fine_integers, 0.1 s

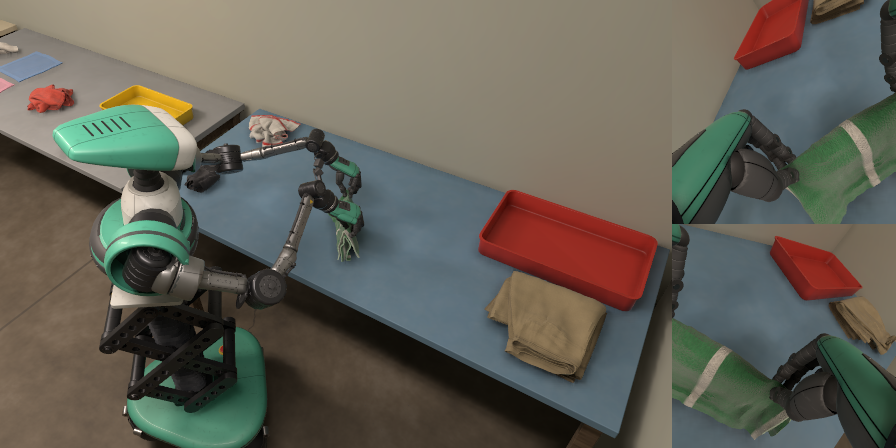R 582 71 128, 3 10 -99, 99 -11 2, 2, tips 18 40 124, 22 58 127, 5 57 126, -13 49 122, -28 50 109. L 611 238 127, 0 -10 -99, -98 22 -2, 3, tips 17 -34 125, 22 -52 126, 5 -53 126, -13 -47 122, -28 -49 109. Base. Camera 377 -1138 1296, 10 72 -68, 99 -16 -3
58225,7061,12812,-23014,-20565,-1345,234,1842,4021,12369,2154,5812,12714,458,5697,12612,-1304,4861,12187,-2778,5010,10892,61123,23816,12686,19206,-23975,1210,341,1656,-3410,12456,2185,-5179,12613,477,-5323,12619,-1288,-4738,12163,-2782,-4913,10924,0,0,0

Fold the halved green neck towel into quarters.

59966,6737,11817,-22901,-20436,-1119,0,2101,7979,9899,1884,2811,11271,431,4379,11860,-1265,4870,12162,-2770,5053,10893,62868,23553,11633,19136,-23848,870,0,2132,-7893,9939,1748,-2332,11125,473,-3831,11789,-1255,-4796,12197,-2771,-4937,10922,-4,-17,-1
